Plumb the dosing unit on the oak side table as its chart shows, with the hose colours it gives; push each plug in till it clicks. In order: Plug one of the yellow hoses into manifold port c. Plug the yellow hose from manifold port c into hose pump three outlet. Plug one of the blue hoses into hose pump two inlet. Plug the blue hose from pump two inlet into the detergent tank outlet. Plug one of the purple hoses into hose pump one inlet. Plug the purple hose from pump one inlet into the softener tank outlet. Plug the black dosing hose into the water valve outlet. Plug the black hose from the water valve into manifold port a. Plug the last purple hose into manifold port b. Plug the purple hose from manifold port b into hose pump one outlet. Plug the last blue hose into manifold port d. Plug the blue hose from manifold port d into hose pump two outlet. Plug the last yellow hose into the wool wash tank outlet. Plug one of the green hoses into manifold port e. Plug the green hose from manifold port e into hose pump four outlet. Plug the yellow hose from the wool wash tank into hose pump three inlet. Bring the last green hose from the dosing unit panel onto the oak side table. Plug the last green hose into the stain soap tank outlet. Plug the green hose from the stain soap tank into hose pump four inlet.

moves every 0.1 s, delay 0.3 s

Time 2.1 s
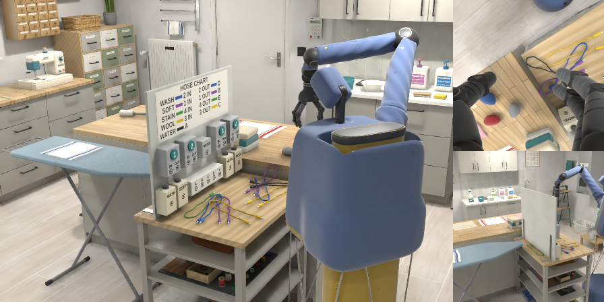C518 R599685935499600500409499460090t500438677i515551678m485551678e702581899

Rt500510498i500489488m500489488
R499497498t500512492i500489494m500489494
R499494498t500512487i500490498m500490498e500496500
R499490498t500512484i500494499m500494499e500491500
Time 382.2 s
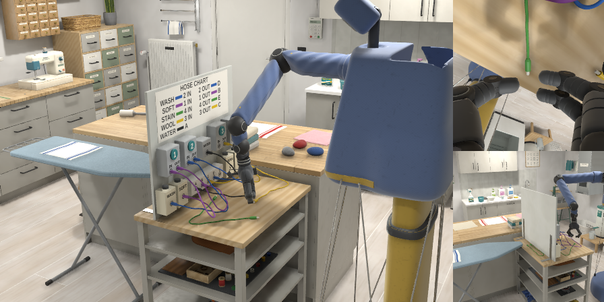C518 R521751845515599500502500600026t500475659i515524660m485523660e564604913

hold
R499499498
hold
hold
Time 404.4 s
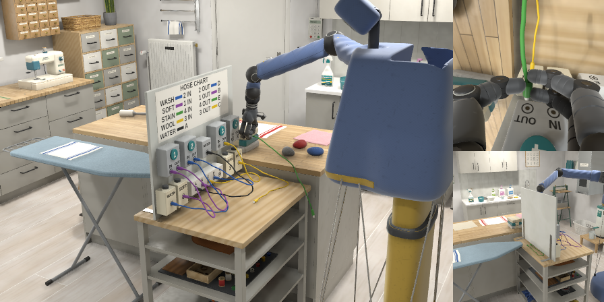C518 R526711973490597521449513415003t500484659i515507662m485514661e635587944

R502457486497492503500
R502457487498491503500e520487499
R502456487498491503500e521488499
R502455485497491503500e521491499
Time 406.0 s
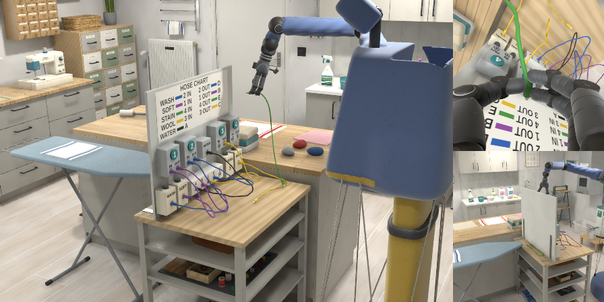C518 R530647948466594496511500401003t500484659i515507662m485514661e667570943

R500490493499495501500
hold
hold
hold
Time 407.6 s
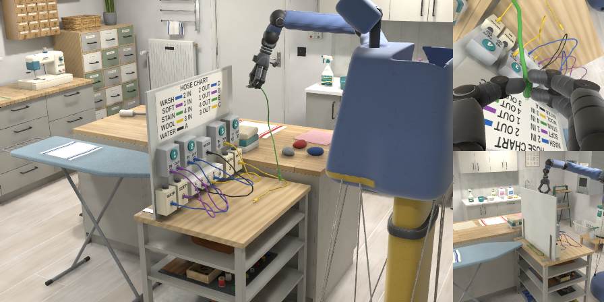C518 R529641945465593491525500403003t500484659i515507662m485514661e667568942

hold
hold
hold
hold
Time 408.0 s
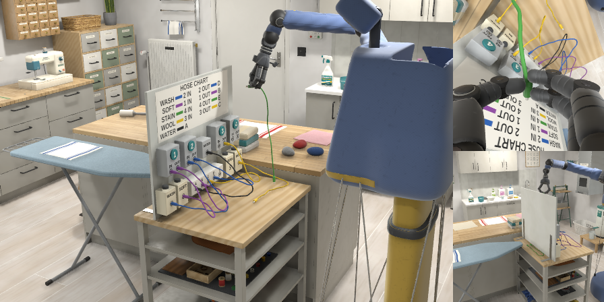C518 R529641945465593491525500403003t500484659i515507662m485514661e667568942

hold
hold
hold
hold
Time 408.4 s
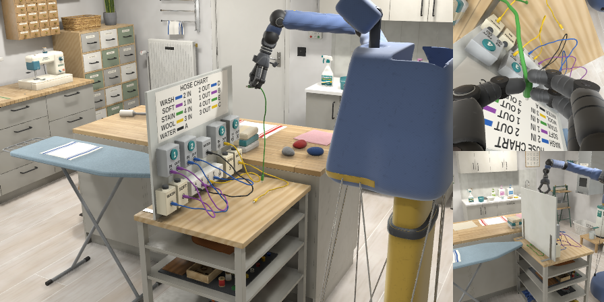C518 R529640945465593491525500403003t500484659i515507662m485514661e667568942

hold
hold
hold
hold
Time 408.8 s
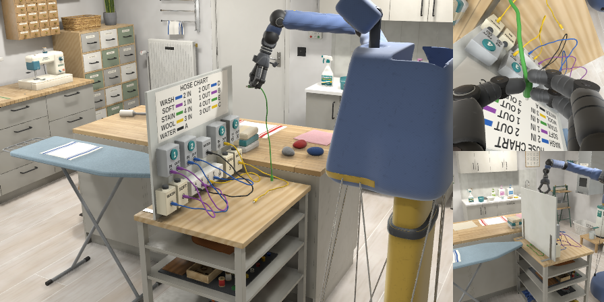C518 R529640945465593491525500403003t500484659i515507662m485514661e667568942

hold
hold
hold
hold
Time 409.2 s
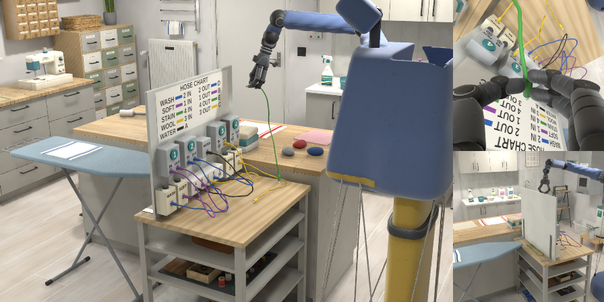C518 R529641945465593491525500403003t500484659i515507662m485514661e667568942

hold
hold
hold
hold
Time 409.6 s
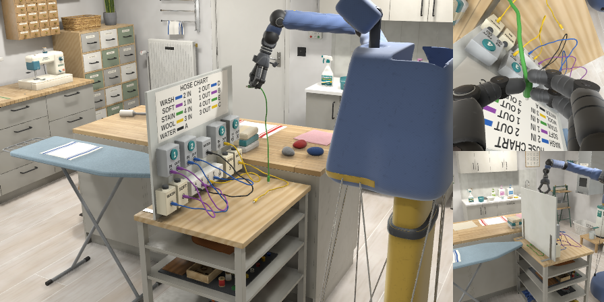C518 R529641945465593491525500403003t500484659i515507662m485514661e667568942

R509496488500500504500
R518495477499500508500e540518499
R527494469497500513500t500508496e558524495
R531495464496500515500t500509495i500491494m500491495
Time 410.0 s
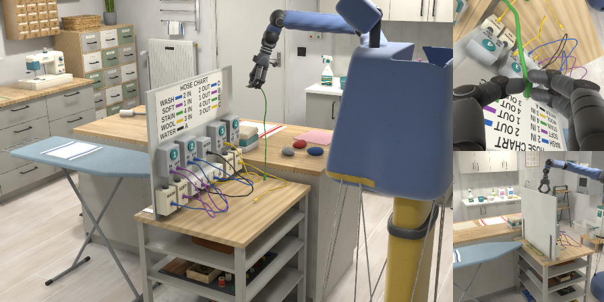C518 R530640944464593491525500403003t500484659i515507662m485514661e667568942

R529507471496500514500t500510495i500490493m500490495
R522522484497501510500
R508534504498501503500
R496539521500501497500t500508496i500492495m500492496
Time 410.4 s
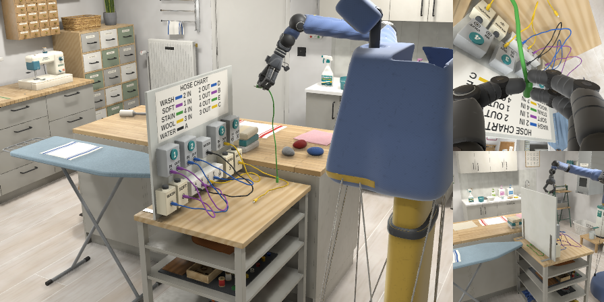C518 R540639931448584488524501403003t500484659i515507662m485514661e689578941

R489541530501501493500
R489540531502501492500t500509495i500491494m500491495e474492507
R490539530502503492500t500510495i500490494m500490495e471491507
R492538530502505492500e469494507
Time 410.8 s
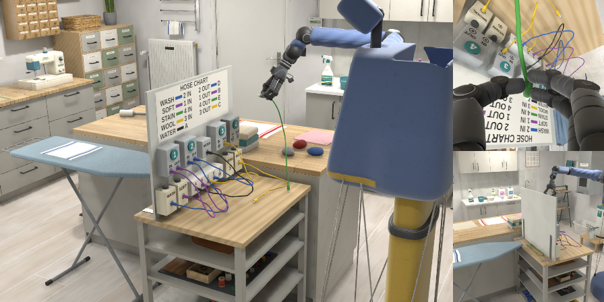C518 R542657938447584488522500403003t500484659i515507662m485514661e695587940

R492540529502508493500e469496506
R490541528502512493500e468499506
R490538524502515494500e471504506
R491534519501517496500e475506505
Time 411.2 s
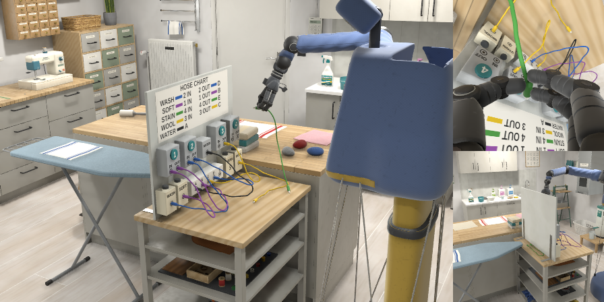C518 R538675952457590492516499401003t500485659i515506662m485514662e682584943

R493531515501519497500e478504503
R495528514501519497500
R494526512501519498500
R494526512501519498500
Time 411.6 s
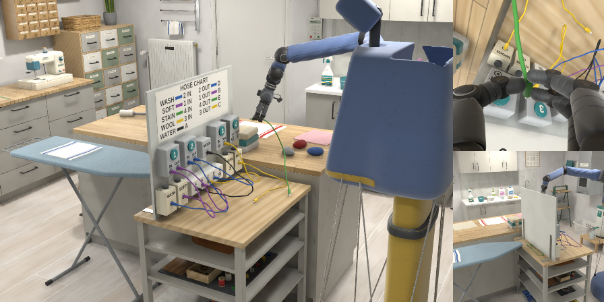C518 R533691962463593502492499400003t500485659i515506662m485514662e670585945

R493527512500519497500
R492527513500519498500
R488527513501515498500e469507501
R484525514501510499500
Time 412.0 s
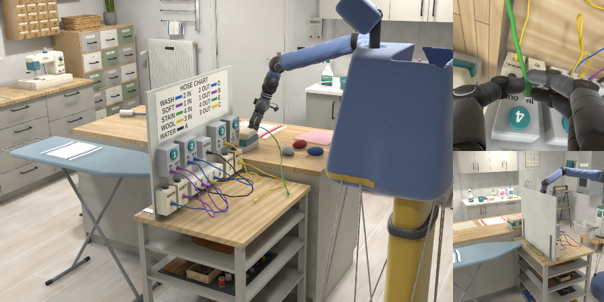C518 R531703968468594511465500406003t500485659i515506662m485514662e660588946

R481520512501506499500
R484515510
R490507505
R497501501
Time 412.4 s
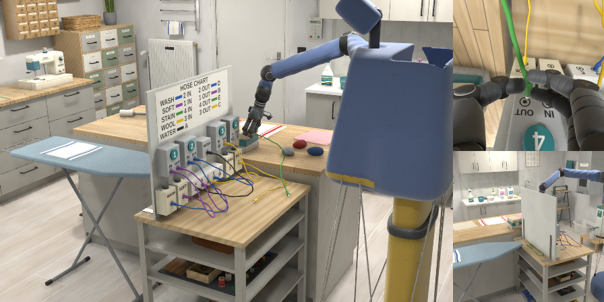C518 R524715975473595516449501414003t500485659i515506662m485514662e647591946

Rt500507496i500493495m500492495
R501498498500500501500t500506497i500494496m500492496
Rt500505497m500493496
hold
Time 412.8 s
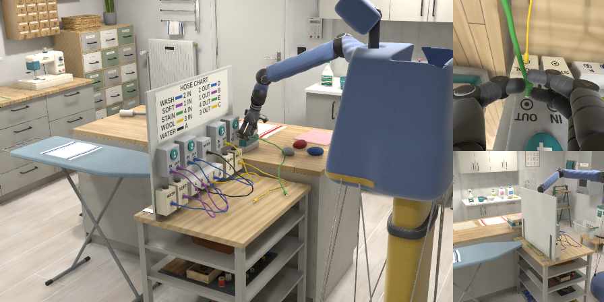C518 R522717977473595517449501414003t500485659i515506662m485514662e643592946

hold
hold
hold
hold
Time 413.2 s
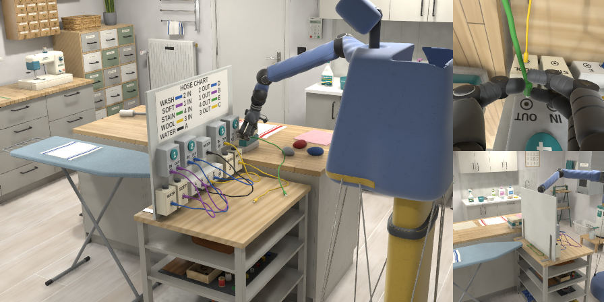C518 R521717976473595517449501414003t500484659i515506662m485514661e644592946

hold
hold
hold
hold
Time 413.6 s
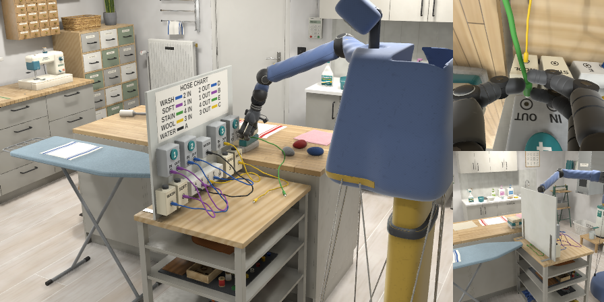C518 R521717976473595517449501414003t500484659i515506662m485514661e644592946

hold
hold
hold
hold
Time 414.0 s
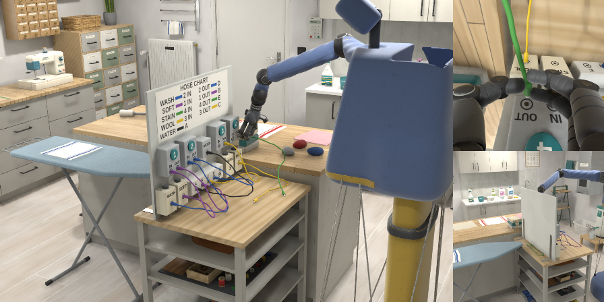C518 R521717977473595517449501414003t500484659i515506662m485514661e644592946

hold
hold
hold
hold
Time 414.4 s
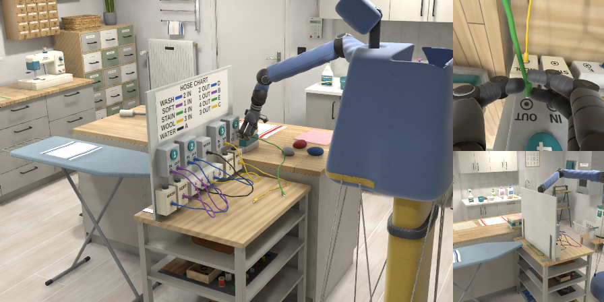C518 R521717976473595517449501414003t500484659i515506662m485514661e644592946

hold
hold
hold
hold
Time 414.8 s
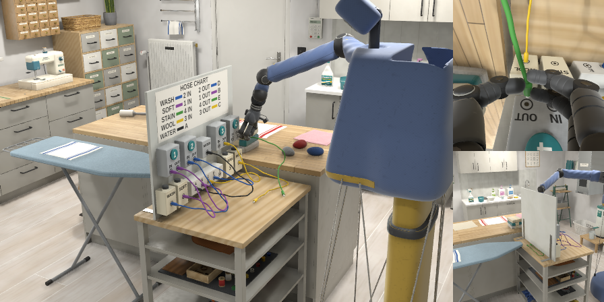C518 R521717977473595517449501414004t500484659i515506662m485514661e644592946

hold
hold
hold
hold
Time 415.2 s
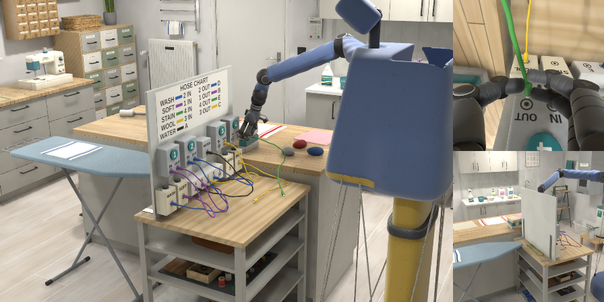C518 R521717976473595517449501414004t500484659i515506662m485514662e644592946

hold
Rt500507497
hold
Rt500506497m500494497
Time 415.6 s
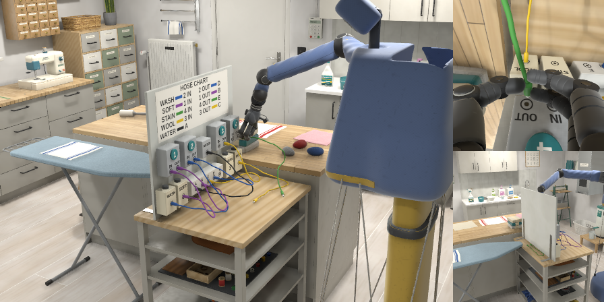C518 R521717976473595517449501414004t500484659i515506662m485514661e644592946

hold
hold
hold
hold
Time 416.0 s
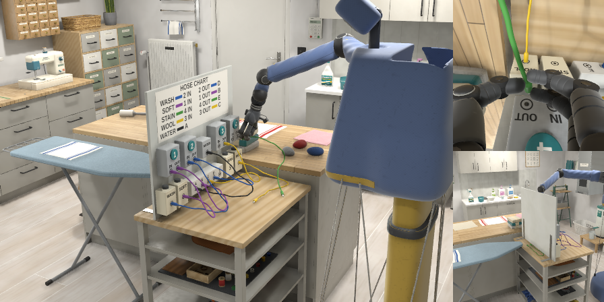C518 R521717976473595517449501414004t500484659i515506662m485514661e644592946

R505493489499501499500
R510489478499502498500
R511486471499503498500e505494500
R509486469498503498500t500507497e503494500
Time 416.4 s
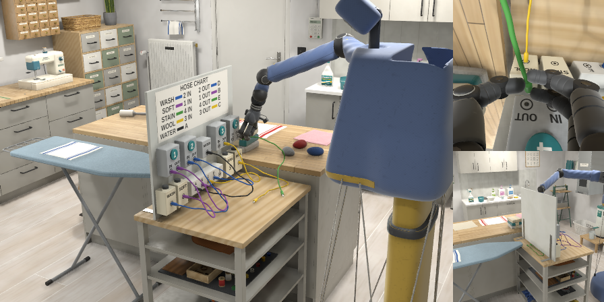C518 R522717975473595516449500414004t500484659i515506662m485514661e644592946

R503489466498503498500i500493496m500493497e494494499
R498493463498502497500t500509496i500493495m500492496
R493496463498502497500t500510495i500492495m500491496
R491501465498502498500t500510494i500491494m500491495
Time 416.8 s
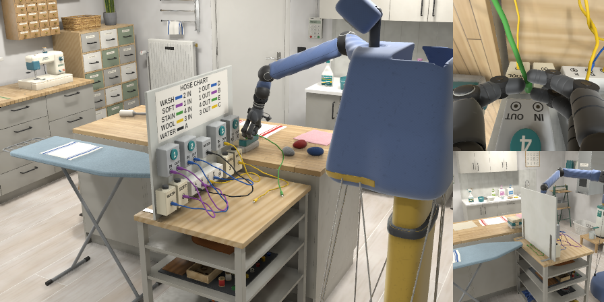C518 R526712962476596516445500417004t500484659i515506662m485514661e647588946

R494514473498502497500t500511494m500490495
R498525483498501497500
R502533495498500497500e484513499
R504534503498500498500i500491494e489515500
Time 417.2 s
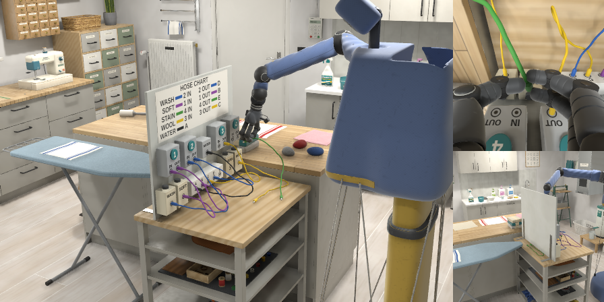C518 R523714948480597514442500418003t500484660i515505662m485513661e639589945

R505534506498500498500e491517500
R505534506498500499500e490517499
R505535504499499499500
R503532503499499499500t500510494i500490495m500497499
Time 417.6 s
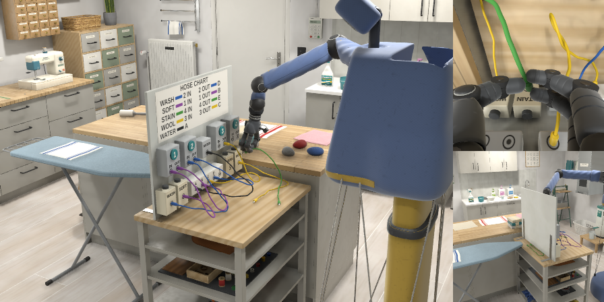C518 R524729949484598511442500418002t500485660i515505661m485512660e634594945

R502532502499499499500
R502533501499498499500m500499500
R502532499499497499500t500510494m500499500
R501532498499497499500
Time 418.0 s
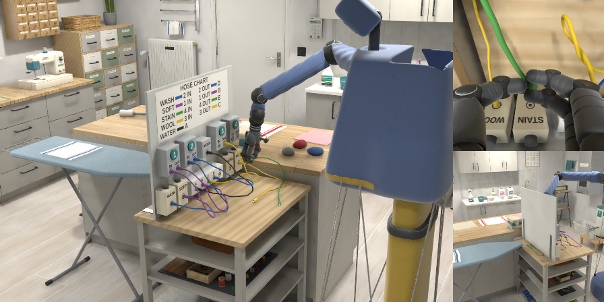C518 R525745951486599509443499418000t500486659i515506661m485503656e630602944

R500531498499498500500i500489494e494529497
R501530498499498500500t500510494m500499500
R502526498
R501522498t500509495i500490495m500500501
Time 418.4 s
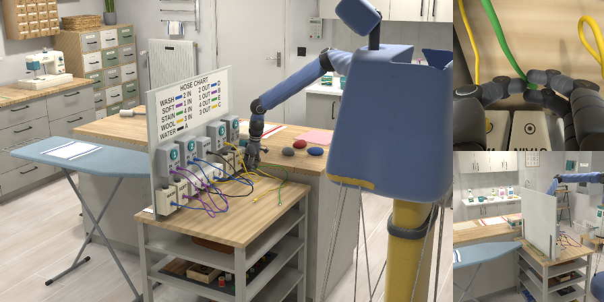C518 R525759951487599506447498415000t500487659i515506661m485503656e626612943

R500516499t500510494i500489494
R501513498t500507496i500491496m500502501
R501506498t500505497i500493497m500503502
Rt500504497i500494497
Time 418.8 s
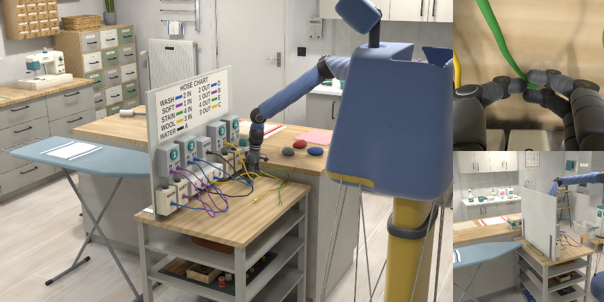C518 R525770951487599505448498415000t500487659i515506662m485502657e623619942

R500500499
hold
hold
hold
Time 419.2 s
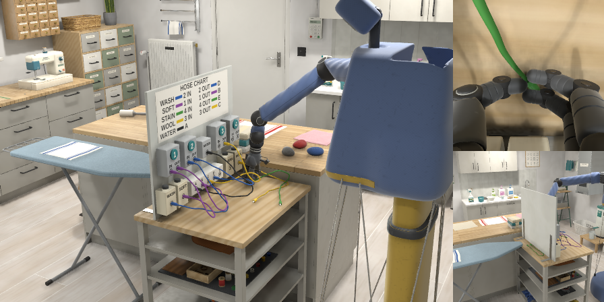C518 R526772951487599505447498415000t500487660i515506662m485502656e623620942

Rt500505497m500504503
hold
Ri500493497
Rt500506497
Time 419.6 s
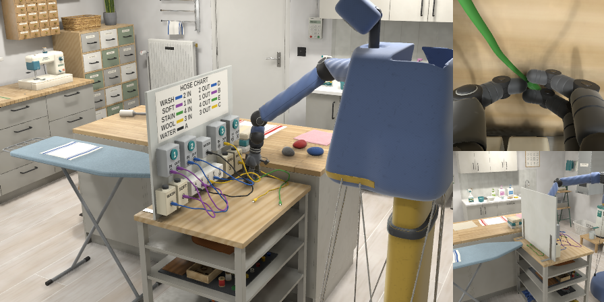C518 R525772951487599505448498415000t500487660i515507662m485502656e623620942

Rt500505497
hold
Rt500504497i500494496m500505503
Rt500496498i500504498m500513504
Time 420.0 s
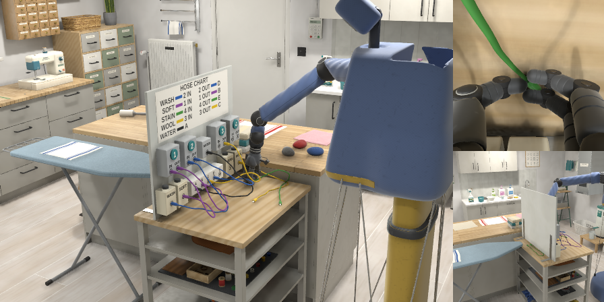C518 R525772951487599505447498415000t500487660i515507662m485502656e623620942

R500498499t500486500i500518498m500524504
R500497499t500479501i500525499m500528504
R500496499i500523499m500523502
R500495499i500515499m500516501
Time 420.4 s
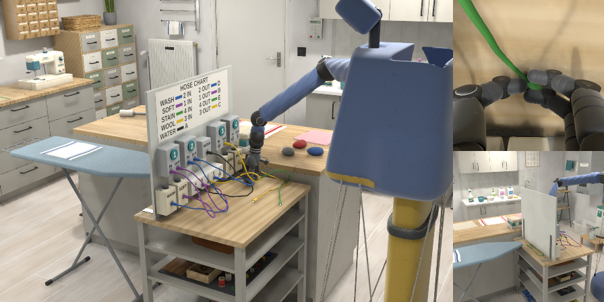C518 R525772951487599505447498415006t500483659i515511661m485511658e623620942

Rt500496500i500505499m500506500
R501496498i500501500m500501500
R501496498t500500499i500499500
hold
